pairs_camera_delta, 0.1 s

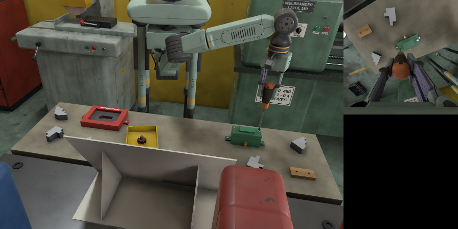R 342 -81 1011, -3 84 54, -82 -33 46, 31. Base. Camera 1594, 3 -84 -54

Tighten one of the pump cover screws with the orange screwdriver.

position x=-1 y=+0 z=-1 rotation rx=+0.9 ry=-23.0 rz=-14.7 grip=-9 | base forward=+0 left=+0 turn_left=+0.0
